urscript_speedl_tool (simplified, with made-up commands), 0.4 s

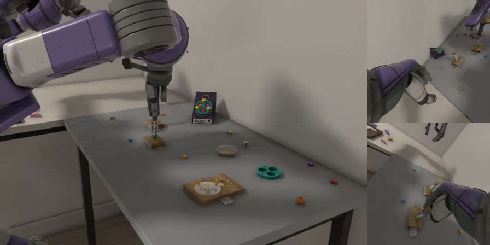R -82 317 966, 1 100 -1, -13 1 99, 5, tips 14 37 124, 24 56 125, 7 59 125, -10 42 57. L -280 214 1260, 0 100 0, -100 0 -9, 36, tips 15 -21 125, 24 -72 125, 6 -72 125, -10 -40 66. Base. Camera 1214, 0 34 94, 100 0 0

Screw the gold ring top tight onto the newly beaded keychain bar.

right: speedl(in_tool([0.005, 0.000, 0.000, 0.00, 0.01, 1.22]), a=5)
right: rq_move(255)
right: set_thumb([0.000, 0.000, 0.000])
right: set_index([0.000, 0.000, 0.000])
right: set_middle([0.000, 0.000, 0.000])
right: set_ring([0.000, 0.001, -0.003])
left: speedl(in_tool([0.000, 0.000, 0.000, 0.00, 0.00, 0.00]), a=5)
left: rq_move(158)
left: set_thumb([0.000, 0.000, 0.000])
left: set_index([0.000, 0.000, 0.000])
left: set_middle([0.000, 0.000, 0.000])
left: set_ring([0.000, 0.000, 0.000])
set_base([0.000, 0.000, 0.000])
